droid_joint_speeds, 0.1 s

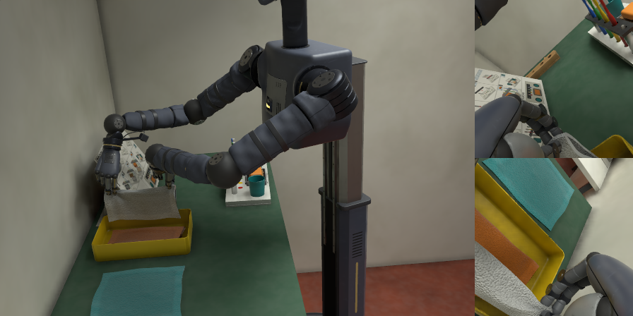R joints 38 43 -31 79 68 -73 -60, 590 -326 174, 13 -24 -96, 37 91 -17, 2, tips 17 40 124, 23 57 125, 6 56 125, -10 43 56, -22 42 51. L joints 61 -6 -86 67 94 -48 -54, 415 -243 172, 0 -19 -98, 35 92 -18, 0, tips 16 -55 120, 23 -71 125, 7 -71 124, -10 -43 56, -22 -42 51. Torso joints 841. Base. Camera 745 1304 906, -33 -86 -38, -92 38 -7

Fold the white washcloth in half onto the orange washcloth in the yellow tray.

[0.00, 0.00, 0.00, -0.01, 0.00, 0.00, -0.01, 1.00, 0.000, 0.000, 0.000, 0.000, 0.000, 0.000, 0.000, 0.000, 0.000, 0.000, 0.000, 0.000, 0.000, 0.000, 0.000, 0.00, -0.01, 0.00, -0.01, 0.00, 0.00, 0.00, 1.00, 0.000, 0.000, 0.000, 0.000, 0.000, 0.000, 0.000, 0.000, 0.000, 0.000, 0.000, 0.000, 0.000, 0.000, 0.000, 0.000, 0.000, 0.000, 0.00]
